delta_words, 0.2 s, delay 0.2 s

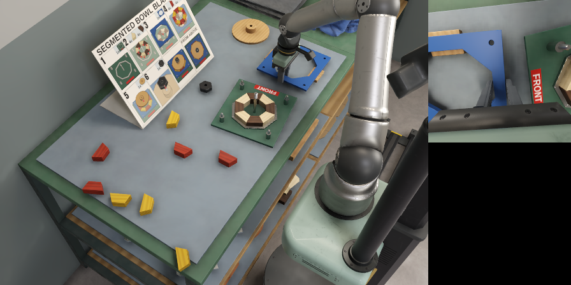R 236 1128 1152, 0 100 0, -56 0 -83, 26. Camera 1162, -1 80 61, 100 1 0

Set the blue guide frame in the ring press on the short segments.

R left 1 up 13 close 24
